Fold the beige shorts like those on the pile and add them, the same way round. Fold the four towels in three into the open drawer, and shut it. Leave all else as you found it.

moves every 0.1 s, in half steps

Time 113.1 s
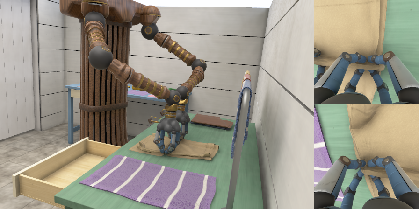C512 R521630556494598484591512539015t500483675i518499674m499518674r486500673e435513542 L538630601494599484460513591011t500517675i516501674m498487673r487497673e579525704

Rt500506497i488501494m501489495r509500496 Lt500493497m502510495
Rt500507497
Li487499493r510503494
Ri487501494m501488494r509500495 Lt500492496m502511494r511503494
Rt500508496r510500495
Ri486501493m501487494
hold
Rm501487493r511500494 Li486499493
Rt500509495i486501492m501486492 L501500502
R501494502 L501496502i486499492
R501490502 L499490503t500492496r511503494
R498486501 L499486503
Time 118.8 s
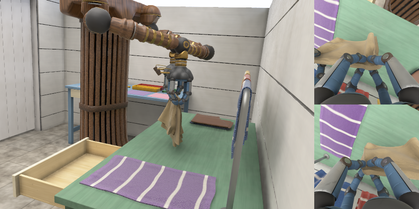C512 R531563554501599483566512574013t500485675i516498675m499517675r487501674e434474531 L528563603501598483425512565009t500516677i515502676m499488675r488497675e588499699

R499490503e504494501
Re506494500 L499496503e501492496
hold
hold
hold
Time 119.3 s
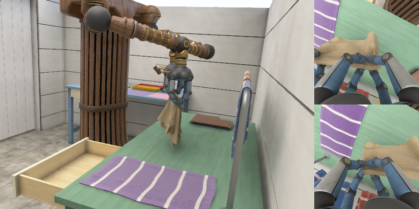C512 R531562554501599483567512574013t500485675i516498675m499517675r487501674e434473531 L528562603501599483425512565009t500516677i515502676m499488675r488497675e589498698

R499498503499498498500
B500500501
B500501506
B501503514
B502505522
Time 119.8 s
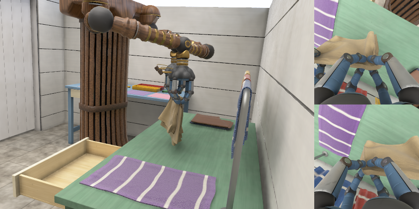C512 R535562557503599483564511576013t500485675i516498675m499517675r487501674e437473532 L531562606502599483423512563009t500516677i515502676m499488675r488497675e589498702

B502507531
R502498506499500503500 B502509539
B503511547
B503513554
B503514560
